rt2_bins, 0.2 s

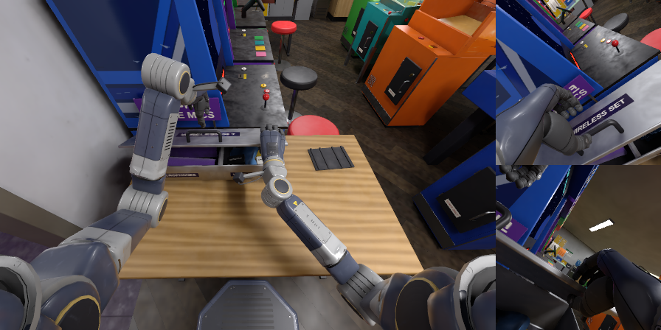R 594 -59 172, 81 0 -59, 59 0 81, 24, tips 15 27 124, 21 67 126, 4 66 125, -13 67 122, -28 69 109. L 591 137 267, 9 0 -100, -100 -1 -9, 42, tips 15 -19 125, 21 -75 125, 4 -75 126, -12 -76 122, -27 -77 109. Base. Head 0 52. Camera 109 0 643, 61 0 -79, 0 -100 0

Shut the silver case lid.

0 128 128 128 128 128 128 200 128 128 128 128 128 128 128 128 128 128 128 128 128 128 128 127 128 117 128 128 128 144 128 128 128 128 128 128 128 128 128 128 128 128 128 128 128 128 128 128 128 128
